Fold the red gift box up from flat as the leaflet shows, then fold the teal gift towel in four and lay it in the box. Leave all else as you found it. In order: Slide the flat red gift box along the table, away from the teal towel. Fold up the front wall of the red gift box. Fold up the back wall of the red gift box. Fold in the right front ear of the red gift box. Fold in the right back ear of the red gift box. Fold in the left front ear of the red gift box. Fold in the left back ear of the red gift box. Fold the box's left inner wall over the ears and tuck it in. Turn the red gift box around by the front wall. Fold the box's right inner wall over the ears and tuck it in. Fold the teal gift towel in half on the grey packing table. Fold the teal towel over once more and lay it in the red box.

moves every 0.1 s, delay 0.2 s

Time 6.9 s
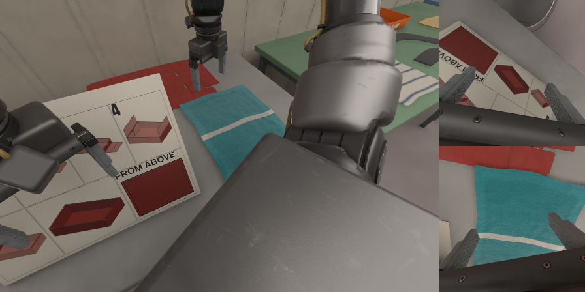C552 R494587382500600500562500579110e550496360 L451565274500600500439500421110e408485227 E448552

hold
E510500
E535499
E569497
E601495
E621495
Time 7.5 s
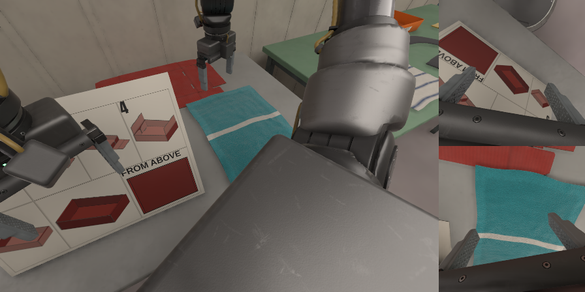C552 R511587382500600500570500571110e563497354 L456565279500600500430500428110e409485237 E454552

E623495
E606496
E573497
hold
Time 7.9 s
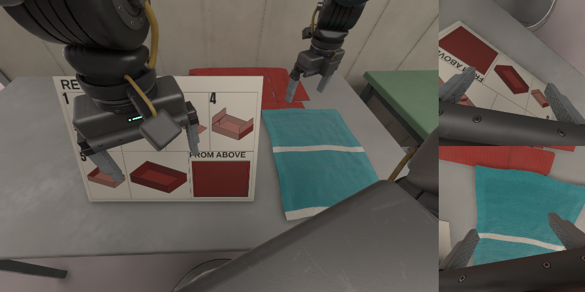C551 R581587359500600500595500530110e614497310 L484565295500600500405500469110e423485279 E482550

hold
hold
hold
hold
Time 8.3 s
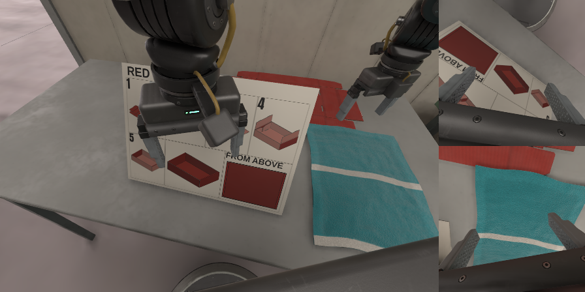C550 R598587347500600500599500517110e624497294 L493565296500600500402500482110e430485289 E490550

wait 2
R500498500 L500499500
R500495500e500495500 L500495500e500495500
R500491500e500491500 L500491500e500491500
R500486500e500486500 L500486500e500485500
R500482499e500482500 L500482499e500482501
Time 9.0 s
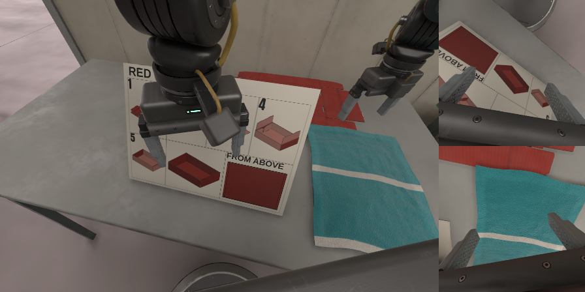C550 R598587347500600500599500517110e624497293 L493565296500600500402500483110e430485289 E490550

R500477500e500478500 L500477500e500478500
R499473500e499475499 L500473500e499475499
R499471500e499474499 L499471500e499474497
R500472499e499474498 L499472499e499474498
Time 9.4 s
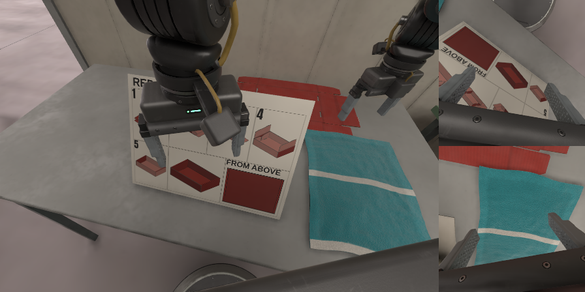C550 R598587347500600500599500517110e624497293 L493565296500600500402500483110e430485289 E490550

R500475499e500476499 L499475499e500475499
R500476500e500476500 L500477500e500476500
R500477500e500477501 L500477500e501477500
R500476500e500476500 L500476500e500477500
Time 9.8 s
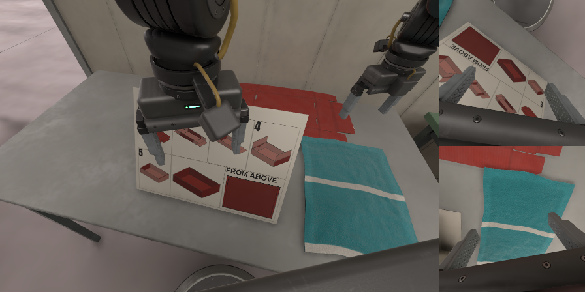C550 R598586347500600500599500517110e624496293 L493564296500600500402500483110e430484289 E490550

R500477500e500477500 L500477500e500477500
R500478500e500478501 L500478500e500478501
R500477500e500477500 L500477500e500477500
R500477500e500477500 L500477500e500477500
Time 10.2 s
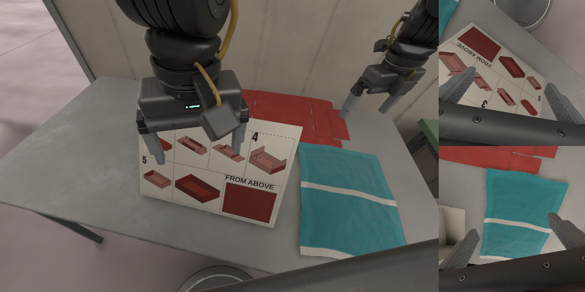C550 R598586347500600500599500517110e624496293 L493564296500600500402500483110e430485289 E490550

R500477500e500477500 L500478500e500477500
R500476500e500477500 L500477499e500477500
R499477500e500477500 L500477499e500477500
R499477500e500477500 L500477500e500477500
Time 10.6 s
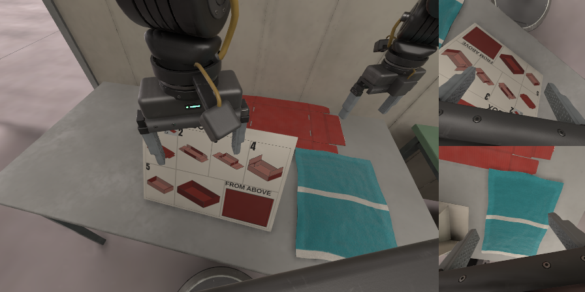C550 R598586347500600500599500517110e624497293 L493564296500600500402500483110e430486289 E490550

R500478499e500477500 L499478500e500477501
R500477500e500477500 L499477500e500477500
R500477500e500477500 L500477500e500477500
R500476500e500477500 L500476500e500477500
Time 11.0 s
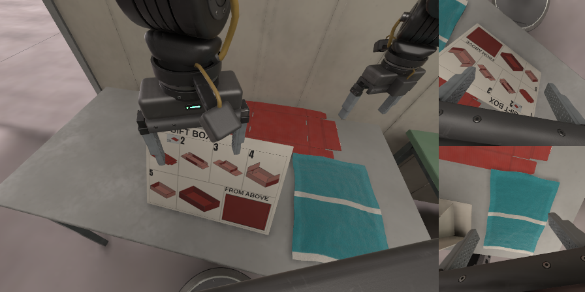C550 R598586347500600500599500517110e624496293 L493564296500600500402500483110e430485289 E490550

R500476500e500476500 L500476500e500476500
R500476500e500476500 L500476500e500476500
R500477500e500477500 L500477500e500476500
R500477499e500477500 L500477500e500477500
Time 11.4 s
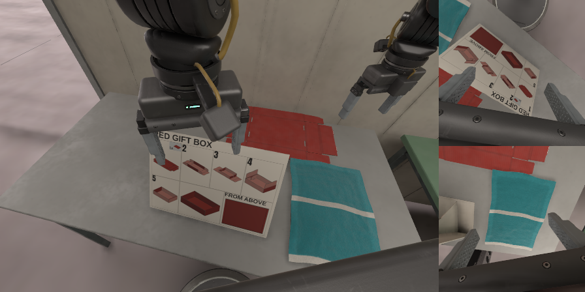C550 R598586347500600500599500517110e624496293 L493564296500600500402500483110e430484289 E490550

R500477499e500477500 L499477499e500477500
R499477500e500477500 L500477500e500477501
R499476500e500477501 L500477500e500477500
R499477500e500477500 L500477500e500477500
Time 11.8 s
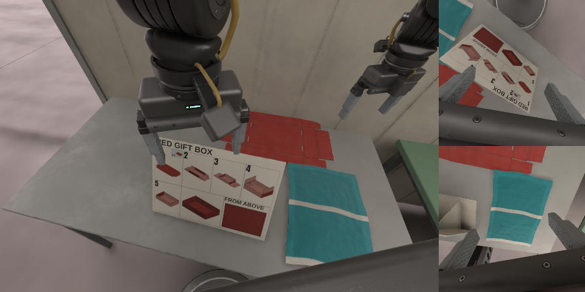C550 R598586347500600500599500517110e624497293 L493564296500600500402500483110e430486289 E490550

R500478500e500478500 L499478500e500478501
R500481500e501479501 L499481499e500479502
R500485500e501482502 L500485500e500482504
R500491500e501488502 L500491500e501488503
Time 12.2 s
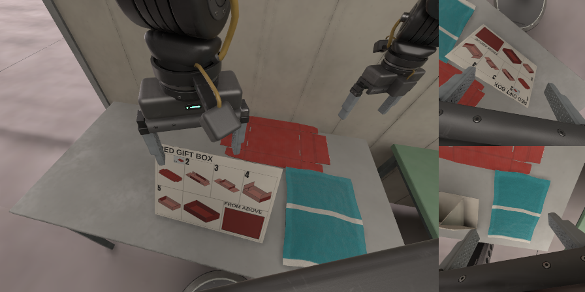C550 R598586347500600500599500517110e624496293 L493564296500600500402500483110e430485289 E490550

R500495500 L500495500
hold
hold
E505500
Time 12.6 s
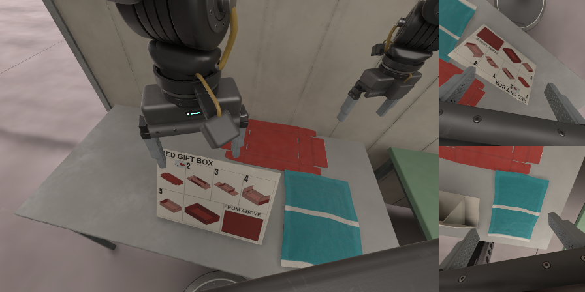C550 R598588347500600500599500517110e624497294 L493566296500600500402500483110e430486290 E490550

E523500
E552500
E586500
R500500500 E617500
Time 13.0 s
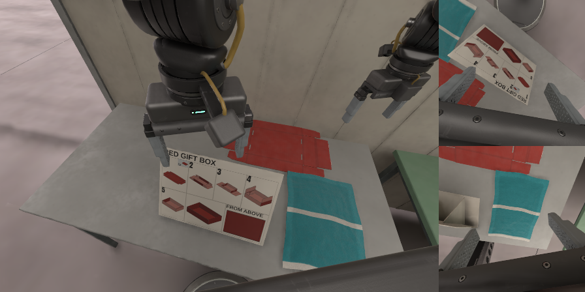C550 R606587340500600500600500509110e628497284 L498565297500600500401500490110e435485295 E494550

E641500
E653500
E653500
E642500
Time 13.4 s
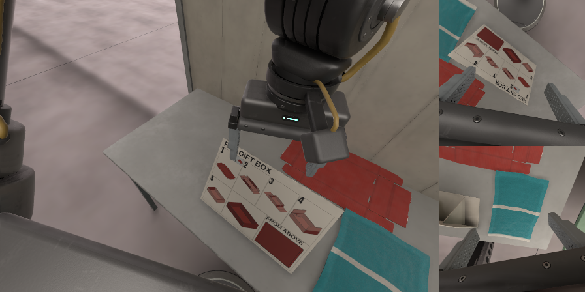C550 R647588272500600500591500458110e638497213 L532565289500600500409500541110e476485319 E524550

E619500
E587500
hold
hold
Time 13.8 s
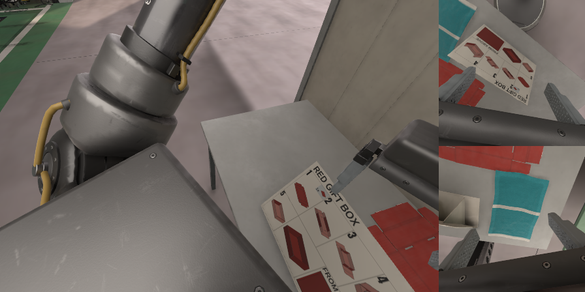C550 R649588197500600500560500420110e614497150 L556565267500600500440500580110e522485320 E553550

hold
hold
hold
hold
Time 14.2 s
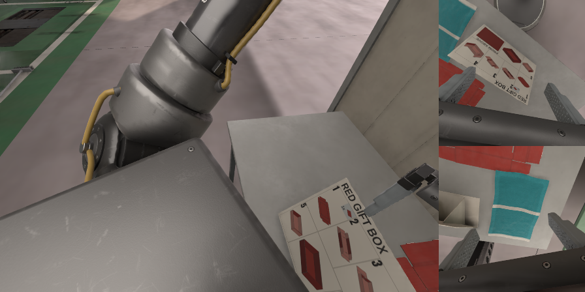C550 R644588179500600500549500413110e603497136 L560565260500600500450500587110e533485317 E560550

hold
B500500501
B500500505
B500500513
B500500522
B500500531
R500499503 B500500539
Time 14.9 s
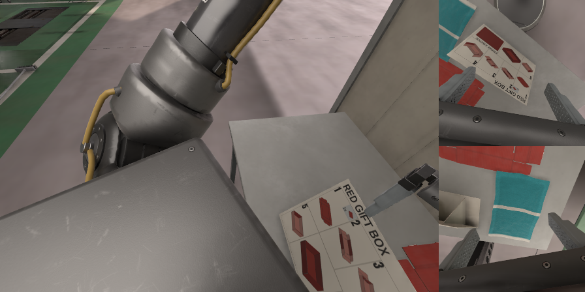C550 R644588179500600500549500413110e603497137 L560565260500600500450500587110e533485317 E560550

B500500547
B500500553
R499500501 L499500501 B500500560
B500500566
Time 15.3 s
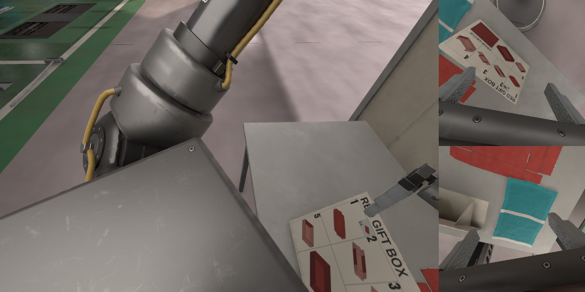C550 R644587179500600500549500413110e605497139 L560565260500600500450500587110e531485318 E560550

B500500571
B500500576
B500500580
R500499501 B500500583
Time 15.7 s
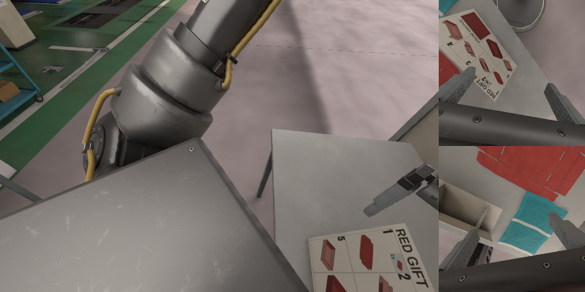C550 R644588180500600500549500413110e605497140 L560565260500600500450500587110e530485319 E560550

L499500501 B500500585
B500500586
B500500589
B500500588
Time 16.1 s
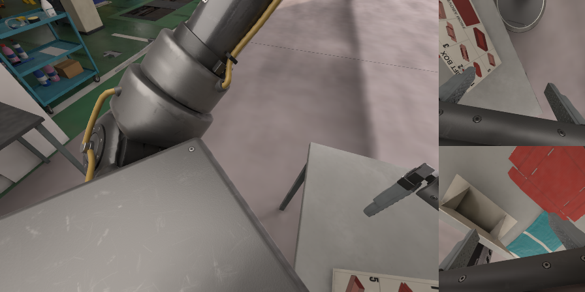C550 R644587180500600500549500413110e605497140 L560566261500600500450500587110e529485319 E560550

B500500587
B500500585
R499500500 B500500582
B500500578
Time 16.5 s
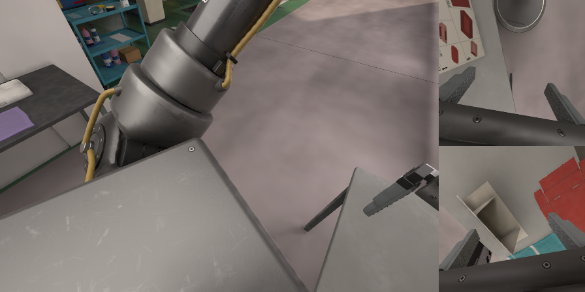C550 R644587180500600500549500413110e603497137 L560566261500600500450500587110e532485317 E560550

B500500574
B500500568
B500500563
R499499499 B500500557
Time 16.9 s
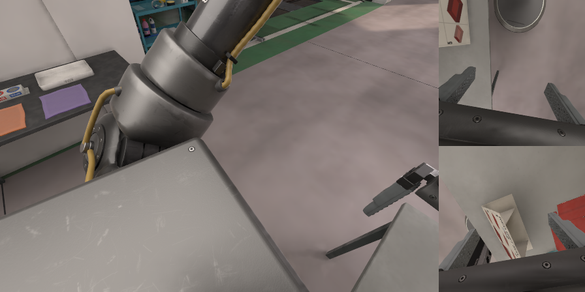C550 R644588180500600500549500413110e605497139 L560566261500600500450500587110e530485318 E560550

L500499499 B500500550
B500500542
R500500498 B500500535
L500500499 B500500526
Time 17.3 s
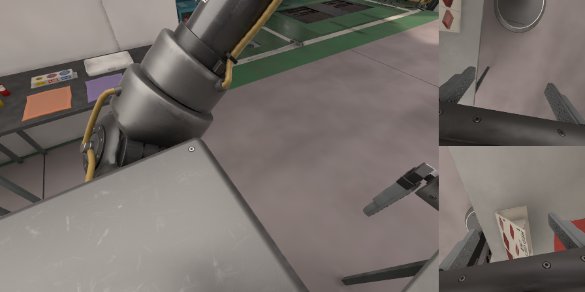C550 R644587180500600500549500413110e604497138 L560565260500600500450500587110e531485318 E560550

R500500498 B500500518
R499500498 B500500509
L500500499
hold
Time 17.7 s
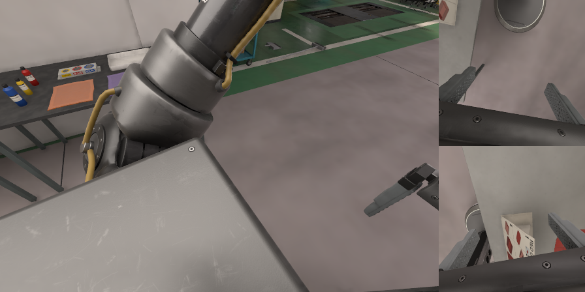C550 R644587179500600500549500413110e603497136 L560565260500600500450500587110e532485317 E560550

hold
hold
R500500501
hold
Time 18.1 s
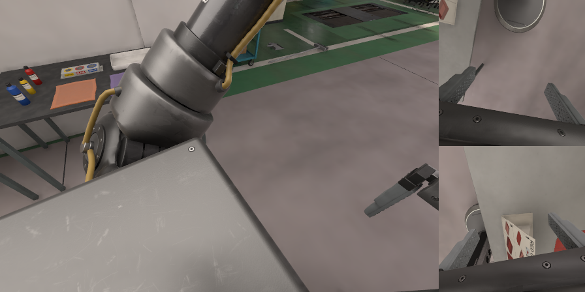C550 R644587179500600500549500413110e603497136 L561565260500600500450500587110e533485317 E560550

hold
hold
E499500
E489500
E469499
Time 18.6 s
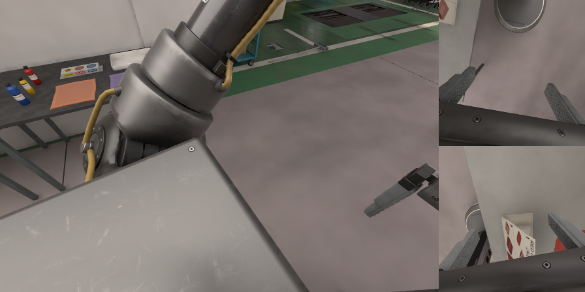C550 R644588179500600500550500413110e603497136 L560565260500600500450500586110e533485317 E560550

E443499
E416499
E390498
E366498
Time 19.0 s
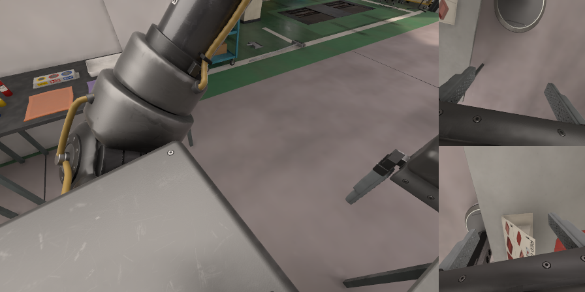C550 R651588206500600500565500424110e618497156 L554565271500600500435500576110e516485321 E549550

E347498
E332498
E321497
E316497
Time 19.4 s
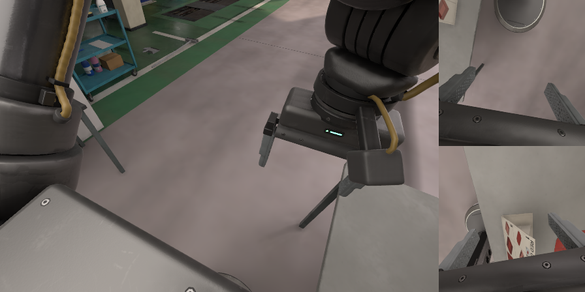C550 R639588294500600500596500473110e639497235 L522566293500600500404500526110e462486314 E515549

E316497
E320497
E331498
E346498
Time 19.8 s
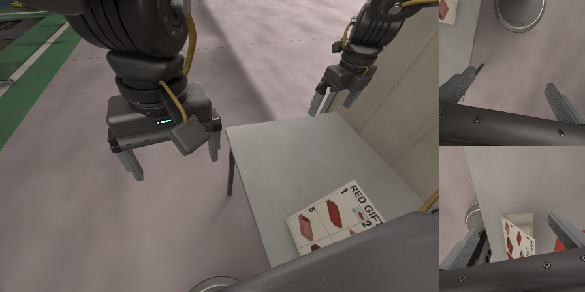C549 R555588372500600500588500547110e597497329 L472566290500600500412500452110e415486263 E471549

E364498
E387498
E413499
E442499
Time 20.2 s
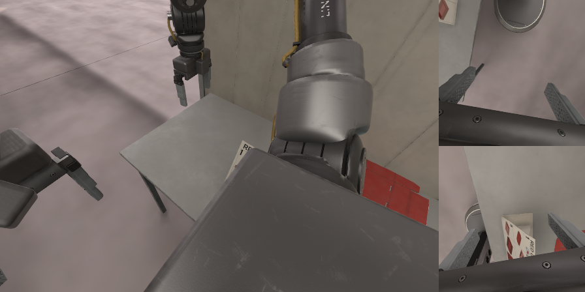C549 R474588379500600500550500586110e531498365 L445566266500600500450500413110e410486214 E440548

hold
hold
hold
hold
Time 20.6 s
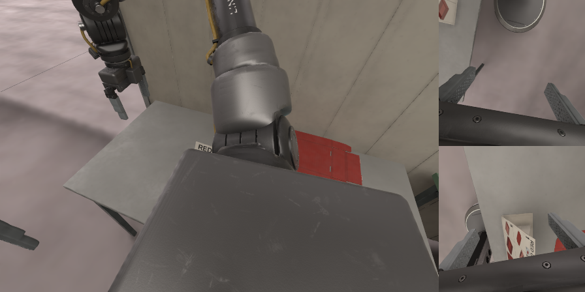C548 R437588368500600500528500596110e497498368 L438566251500600500473500404110e417486191 E426548

hold
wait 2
R518502504500495500500
R535505508500490500500
R548507511500486500500
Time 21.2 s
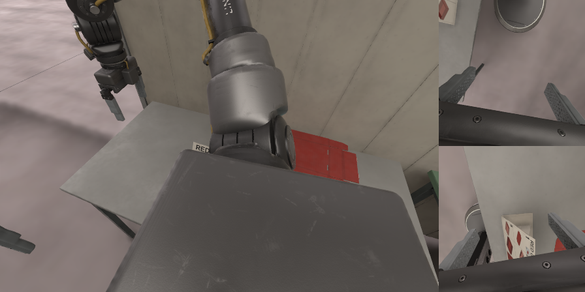C548 R438588367500600500525500597110e497498368 L438566251500600500474500403110e417486191 E425548

R550507511500486500500
R549506511500486500500
R547506510500486500500e546508503
R546507509501486499500e545505499
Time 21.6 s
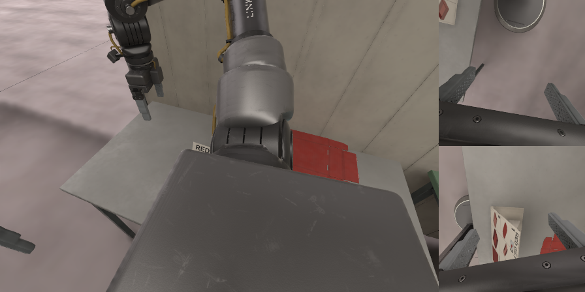C548 R456591371500600500507500600110e515503374 L437566250500600500474500403110e416486191 E425548

R547507509501486499500e543498492
R548506509500486499500e543501492
R549505512500486500500e545503490
R548506511500487500500
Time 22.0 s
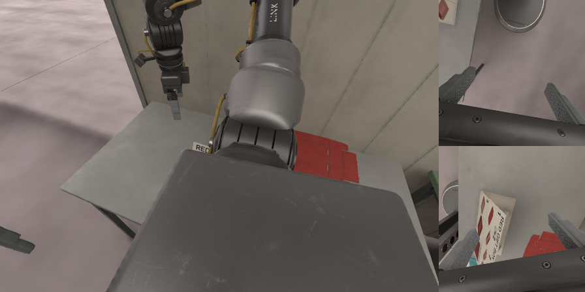C548 R474594375500600500488500599110e533504372 L438566251500600500474500403110e417486191 E425548

R548508511500487499500
R548507510500486499500
R547507510501486499500
R547506510501486500500
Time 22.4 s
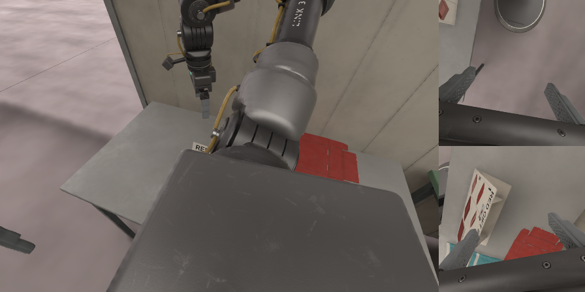C548 R490596379500600499473501596110e545507369 L437566250500600500474500403110e417486190 E425548

R548506510501486499500
R549506511500486499500
R548506511500486499500e530504480
R547507511500487500500
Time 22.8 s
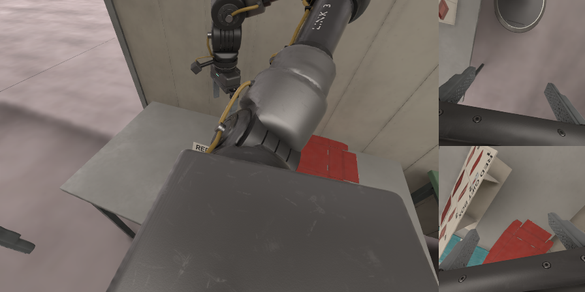C548 R508599383500600500455500589110e560507362 L437566251500600500474500403110e417486191 E425548

R547507511500486500500
R548507510501486499500
R548506510501486499500
R547506510501486499500
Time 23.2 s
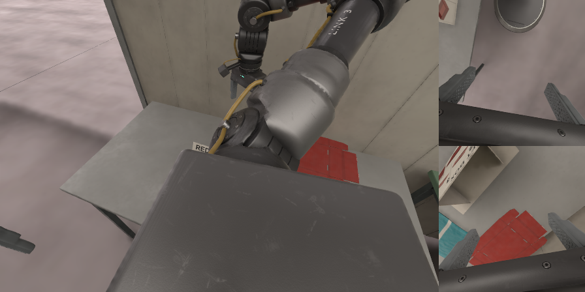C548 R528602387500600500438500578110e573508351 L437566251500600500474500403110e417486191 E425548

R547506510500486500500
R548506510500486500500
R547506511500486500500
R548506511500486499500
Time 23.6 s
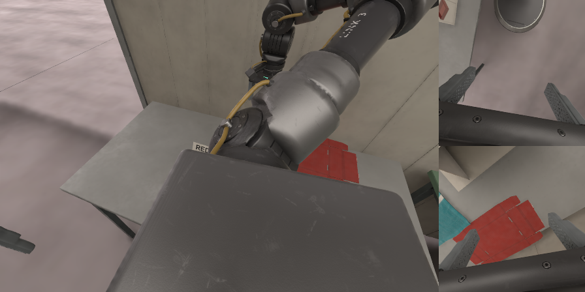C548 R546604391499600500425500566110e579509345 L437566251500600500474500403110e417486191 E425548

R546509510500486499500
R540519508500489499500
R533530507501492500500
R528538506501495500500e506519508
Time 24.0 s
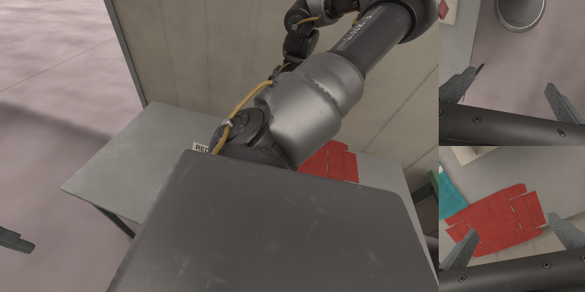C548 R563608395500600499414500552110e582510342 L437566251500600500474500403110e417486191 E425548

R527539506501495500500e505521509
R527539505500495499500e505523510
R527538505500495499500
R527538505500495499500
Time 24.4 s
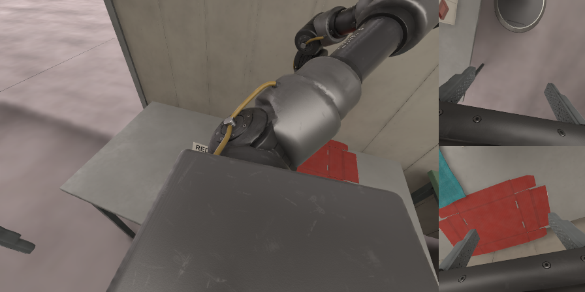C548 R573621397499600500411499546110e583516345 L437566251500600500474500403110e417486191 E425548

R528539505501495500500
R528539505501495500500
R526539505500495500500
R517544503
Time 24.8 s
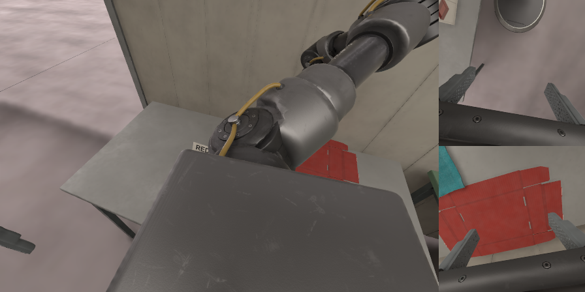C548 R585638399499600500408499539110e586529349 L437566251500600500474500403110e417486191 E425548

R507548501e503541508
R501551500501500499500e502543507
R500551500e499542508
R500552500e496543510
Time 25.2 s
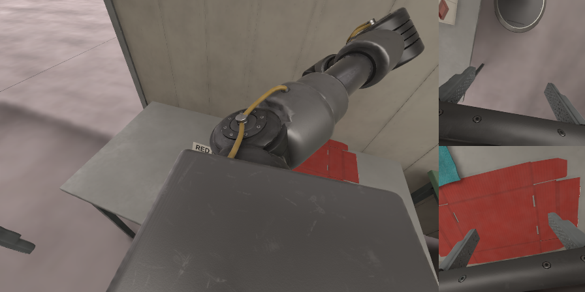C548 R589654400499600499407499537110e586539353 L437566251500600500474500403110e417486191 E425548

R499548500e496543505
R499532500e497530503
R500514500e499514500
hold
